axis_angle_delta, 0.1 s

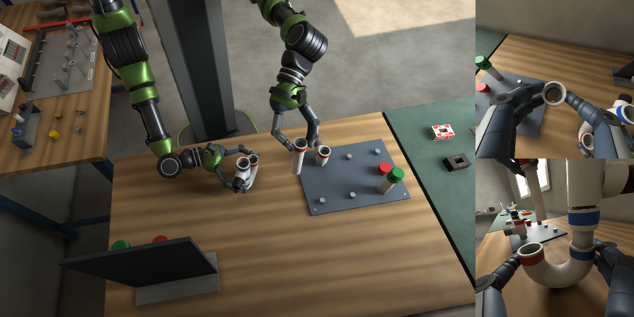R 518 -30 51, 69 71 -11, 72 -70 -1, 97, tips 0 -54 145, 12 60 146, -12 59 146. L 573 87 202, 74 -6 -67, -10 -100 -1, 26, tips 0 21 145, 12 -22 146, -12 -22 147. Base. Camera 890 -160 810, -48 13 -87, 38 92 -7

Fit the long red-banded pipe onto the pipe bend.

right position: 0.0 0.0 -0.1; rotation: -0.65 0.75 -0.13 0.1; gripper: 8.2; thumb: 0.0 4.0 -0.5; index: 0.0 -3.9 -0.1; middle: 0.0 -3.6 -0.1
left position: -4.1 -4.7 1.5; rotation: 0.08 0.90 -0.43 1.2; gripper: 1.1; thumb: 0.0 -2.0 -0.8; index: 0.0 1.6 -0.6; middle: 0.0 1.8 -0.6
